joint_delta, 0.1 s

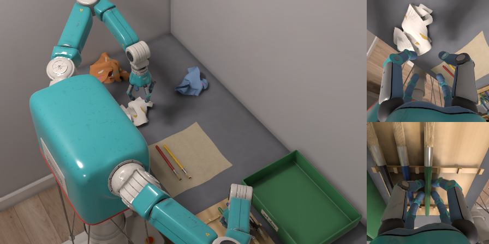R joints 33 91 -51 126 -101 69 93, 325 -407 25, 1 2 -100, -69 73 1, 23, tips 0 -18 123, 19 0 123, 0 18 123, -19 0 123. L joints 105 69 -91 137 -78 72 86, 316 197 172, 1 -1 -100, 100 -1 1, 59, tips 0 37 123, 36 0 123, 0 -36 123, -36 0 123. Torso joints 376. Base. Camera -270 -937 1484, 37 53 -76, 83 -55 2

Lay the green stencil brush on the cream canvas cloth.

R500500500500500500500495t500503499i495500498m500495498r504500498 L500500500500500500500501t500500500i501500500m500499500r499500500 B500500500
